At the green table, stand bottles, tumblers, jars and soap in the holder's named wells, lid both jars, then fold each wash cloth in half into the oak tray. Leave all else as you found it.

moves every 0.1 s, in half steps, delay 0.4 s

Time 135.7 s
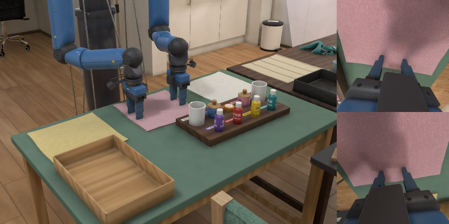C527 R470674584500600500558500418050e400622623 L512674613500600500442500582051e492621690

hold
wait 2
R500506500500500500497 L500506500502500501497
hold
R500506500500500500497 L500508500500500500497
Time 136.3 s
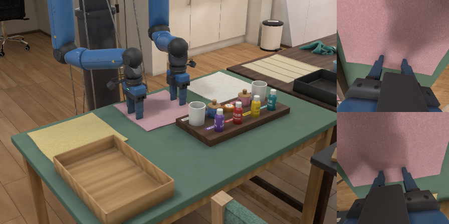C527 R470674584500600500558500418050e400622623 L512674613501600500442501582051e492622690

hold
R500506500502500501497 L500506500500500500497
hold
R501506498500500500497 L500508500502500501497
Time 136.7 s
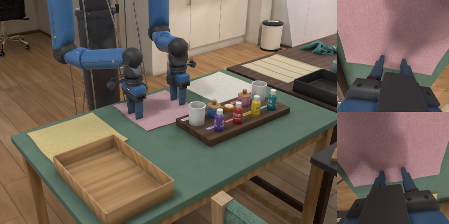C527 R470674584500600500558500418046e400622623 L512674613500600500442500582047e492622690

hold
R500506500500500500497 L502506501500500500497
hold
R500506500500500500497 L500506500500500500497
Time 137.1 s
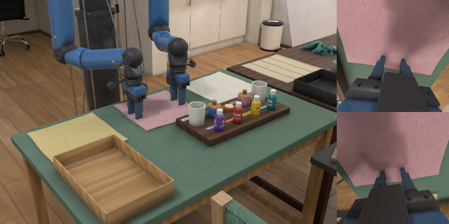C527 R470674584500600500558500418042e400622622 L511674613501600500442501582044e492622690

hold
R500506500500500500497 L502506501502500501497
hold
R500506500502500501497 L500508500500500500497
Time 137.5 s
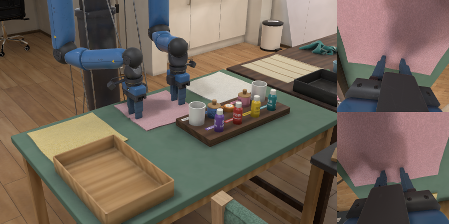C527 R470674584500600500558500418039e400622623 L512674613500600500442500582040e492622690

hold
R500506500500500500497 L502506501500500500497
hold
R500506500500500500497 L500508500502500501497
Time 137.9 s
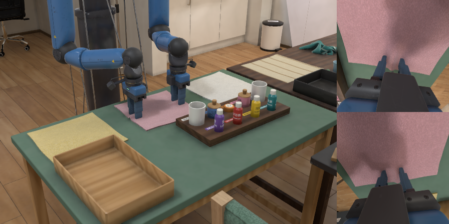C527 R470674584500600500558500418035e400622623 L512674613500600500442500582036e492622690

hold
R500506500500500500497 L502506501500500500497
hold
R500506500502500501497 L499508502501500498497
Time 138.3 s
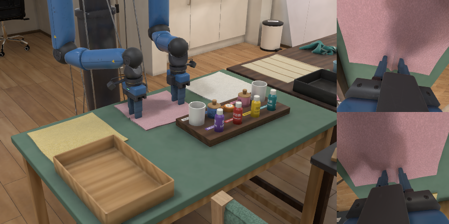C527 R470674584500600500558500418032e400622623 L512674613500600499442501582033e492622691

hold
R500506500500500500497 L500506500502500501497
hold
R500506500500500500497 L502506501500500500497
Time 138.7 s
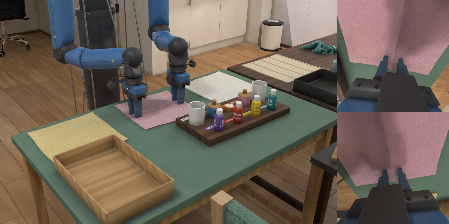C527 R470674584500600500558499418028e400622623 L512674613500600499442501582029e492622690

hold
R500506500502500501497 L502506501502500501497
hold
R500506500500500500497 L500508500500500500497
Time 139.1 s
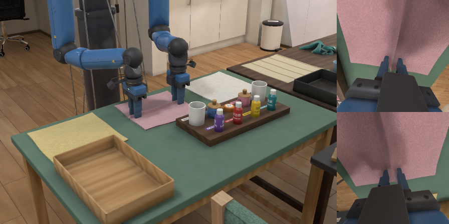C527 R470674584500600500558500418025e400622623 L512674613500600500442500582025e492622690

hold
R498506499500500500497 L500506503500500500497
hold
R500506500502500501497 L500508500502500501497
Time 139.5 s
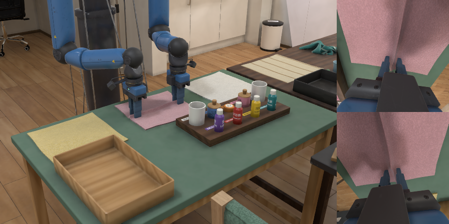C527 R470674584500600500558500418021e400622622 L512674613500600500442500582021e492622690

hold
R500506500500500500497
L500506500500500500497
R498506499500500500497
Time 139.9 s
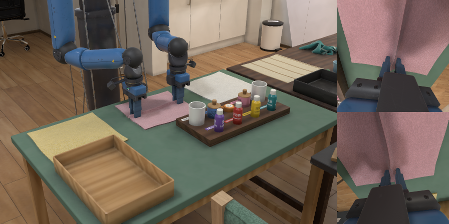C527 R470674584500600500558500418018e400622623 L512674613500600499442501582018e492622691

L502506501500500500497
R499506502502500501497
L499506502503500500497
hold
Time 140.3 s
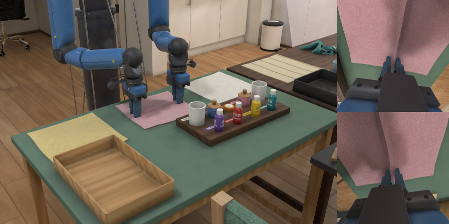C527 R470674584500600500558500418014e400622623 L512674613500600500442500581015e492622690

L500506500500500500497
R497506500500500500497
R497506500500500500508
R496506502502500501497
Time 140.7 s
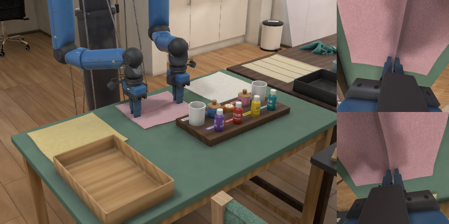C527 R470674584500600500558500418010e400622622 L512674613500600500442500581010e492622690

hold
hold
R497506503500500503508
R497506503500500503497
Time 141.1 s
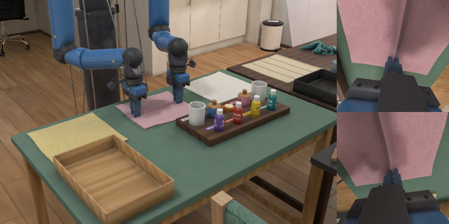C527 R470674584501600499558499419007e400622623 L512674613501600500442501581007e492622690

hold
hold
R496506502502500501508
hold
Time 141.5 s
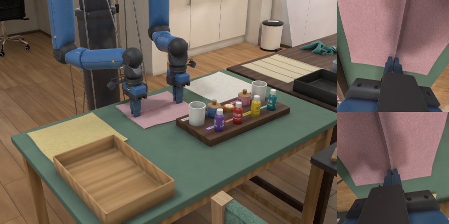C527 R470674584501600500558499419004e400622623 L512674613500600500442500581007e492622690

hold
hold
hold
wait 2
R496500502500502500506 L502502501500500500497
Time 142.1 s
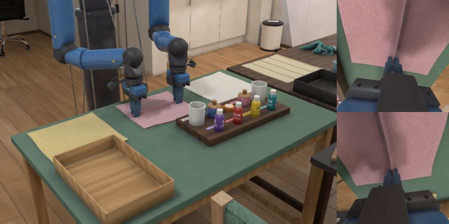C527 R470674584500600499558499419005e400622622 L512674613500600500442500581007e492622690

R497494503 L500496500498500499500
R499484502497500497500 L500486500497500497500
R500474500494500498500 L500474500495500496500
R500466500493500496500 L499466502494500495500
R500462500492500493500 L499460502491500495500
R500458500492500493500 L500458500491500495506
R501456498491500495500 L501456498492500493500
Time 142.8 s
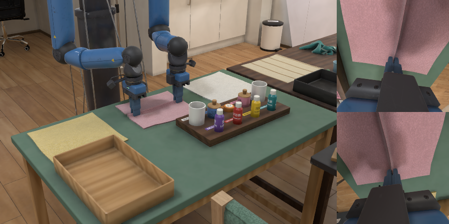C527 R470672584501600498558498418005e399622623 L512672613501600499442502582005e491622691

R503456497491500495500 L504456495491500492500
R505458494491500495500 L504458493488500492500
R505458491490500494500 L505458491488500492500
R508456488491500492500 L509456489489500491500
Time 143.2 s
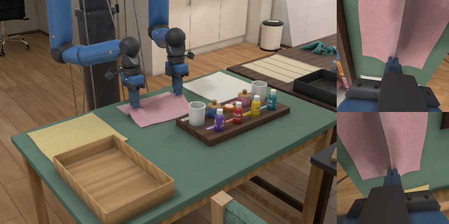C527 R470663584505600493557491419005e397621624 L511664613505600493442509581005e491621694

R509458489491500492500 L510456488489500491500
R509458487490500494500 L509458487488500492500
R510458485490500494500 L509458487487500491500
R512458486491500492500 L510458485488500490500
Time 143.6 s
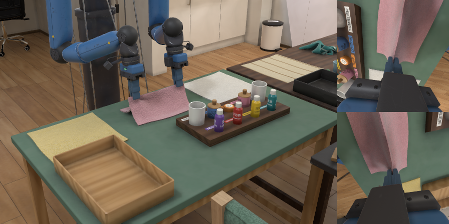C527 R471654583510598486557483420005e397621624 L512654612511598485443519580005e491621695

R509458487490500494500 L509460487488500490500
R509460487490500494500 L509460487487500491500
R508466488492500493500 L509466489490500494500
R506472490494500495500 L508472491492500493500
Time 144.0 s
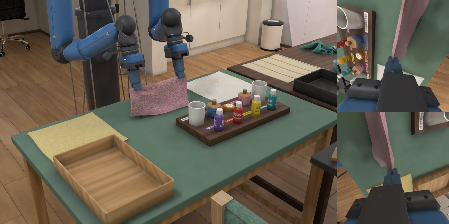C527 R473644580515597479556474421005e399622623 L514644609517595476445530578005e492621695

R505480494494500498500 L504480493494500495500
R503488497496500499500 L502486494495500496500
R501492498
hold
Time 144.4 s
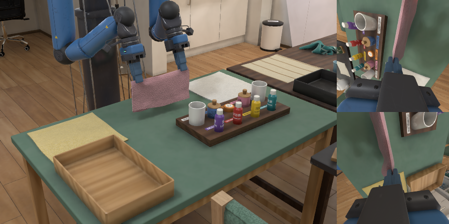C527 R475635577520594472554466423005e401622622 L516636606523592468447540575005e492621694

hold
hold
hold
hold
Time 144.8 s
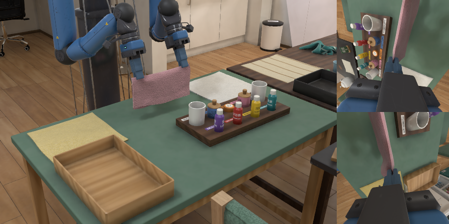C527 R476632576521593469554463424005e402622621 L517632605526590465448544573005e492621693

R500500500
hold
hold
B500500499
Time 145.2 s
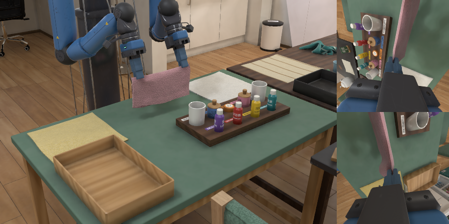C527 R476632576521593469554463424005e402622621 L517632605526590465448544573005e492621693

B500499493
B501497483
B501496471
B501495460
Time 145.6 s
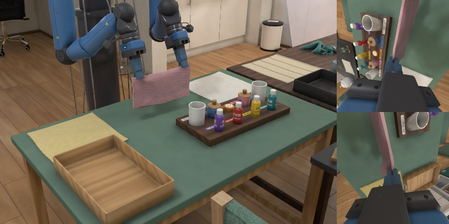C527 R476632576521593469554463424005e402622621 L517632605526590465448544573005e492621693

B501493450
B501491442
B501491436
B502490430
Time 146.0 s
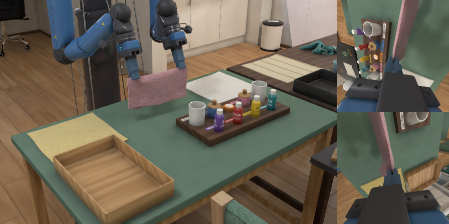C527 R471632574519593468550463422005e399622622 L513632600524590463452544576005e493621690

B502489426
B502489424
B501490424
B501490426
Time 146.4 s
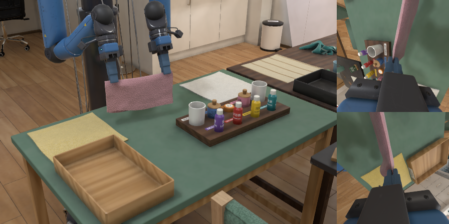C527 R451632567514593466535463414005e389622627 L498632586517590460466544583005e493621678

B501490430
B502491436
B502492443
B501493452
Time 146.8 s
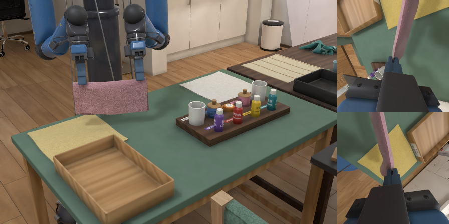C527 R424632563505593463515463408005e378622636 L474633571507590457486544589005e491621661

B501494461
B501496472
B500498484
hold
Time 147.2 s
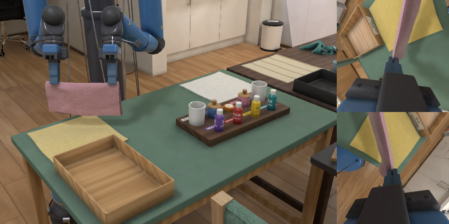C527 R400632566498593463496463407005e370622646 L451632563499590456504544590005e485621648

hold
hold
hold
hold
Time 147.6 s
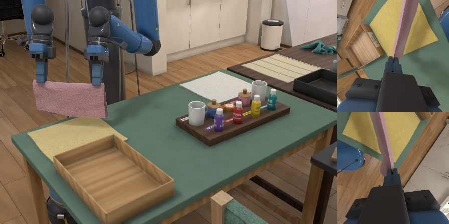C527 R390632568495593463488463408005e367622651 L440632561495590457512544589005e482621643

hold
hold
hold
hold
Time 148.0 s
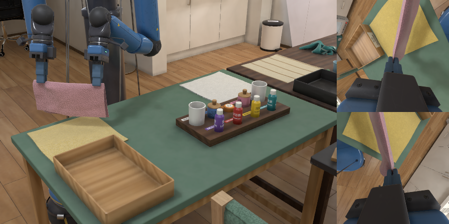C527 R390632568494593463488463408005e367622651 L440632561494590457512544589005e482621643

hold
hold
hold
hold
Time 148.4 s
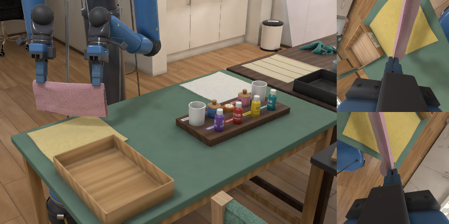C527 R390632568495593463488463408005e367622651 L440632561494590457512544589005e482621643

hold
hold
hold
hold
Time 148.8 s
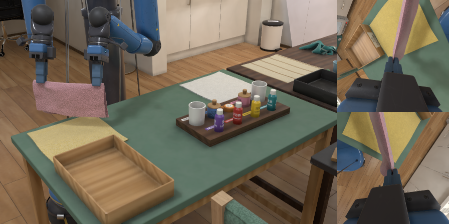C527 R390632568495593463488463408005e367622651 L440632561494590457512544589005e482621643

hold
hold
hold
hold
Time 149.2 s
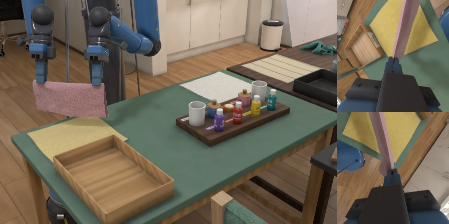C527 R390632568495593463488463408005e367622651 L440632561494590457512544589005e482621643

R502498498 L502498496
R504496494500502498500 L504496490500502500500
R507494488500504498500 L505494482500504498500
R509492484500504498500 L509492476500506498500
R513490479500504496500 L513490467500506498500
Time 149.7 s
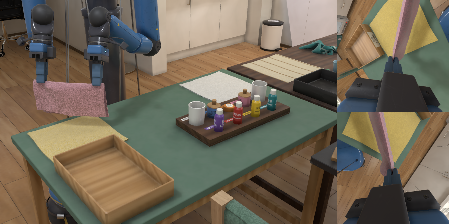C527 R390632568495593463488463408005e367622651 L440632561494590457512544589005e482621643

R515488475498506494500 L514488461500506498500
R519486471498508494500 L514486455498508498500
R523484467498508492500 L516484449498510498500
R524482465498510492500 L519482443500512496500
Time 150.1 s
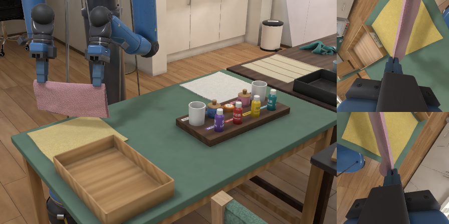C527 R392631566495593463485463408005e369622648 L442631557494590457515544589005e480622640

R524480463498510492500 L521480441500512496500
R524482461498510492500 L519482439498510496500
R524484459498510494500 L517484437498510496500
R524488459500510494500 L515488437498512498500
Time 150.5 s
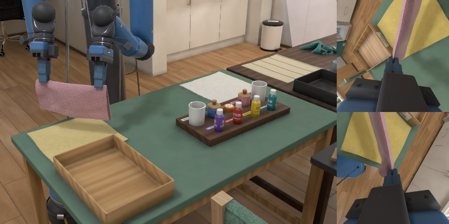C527 R396628559498592462477463410005e372622640 L445628546492590457522544587005e475622632

R524492457500512494500 L515492435498512498500
R522496455498512496500 L515496435498512498500
R522496455498512498500 L513496433498512498500
R522496455498512496500 L513496433498512498500
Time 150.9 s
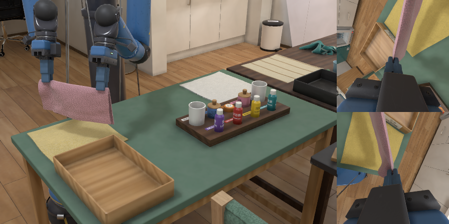C527 R401624551499592461470463412005e376620631 L449625534491590457529544585005e472621620

R522498455498512496500 L513496433498512498500
R522498455500512496500 L513498435498512498500
R522498455500512496500 L511498435498512498500
R522498453498512496500 L511498433498512496500
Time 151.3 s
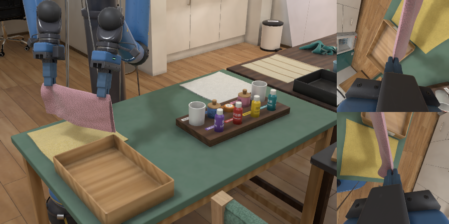C527 R406623541498592461461463416005e381618622 L452624519488590457538544582005e471618607

R524496453498512498500 L511496435498512496500
R524496455498512498500 L511496435498512498500
R524496455498512496500 L511498435498512498500
R524498453498512496500 L511496435498512498500
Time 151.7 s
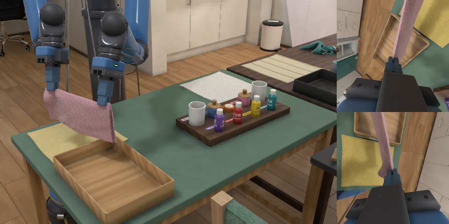C527 R412623529497592460451464420005e385614613 L455623502485590458547544577005e471614596

R524498453498512496500 L511496435498512498500
R524498453498512496500 L509496436498512498500
R524496453498512498500 L509496436496512498500
R524496453498512498500 L509496436496512498500
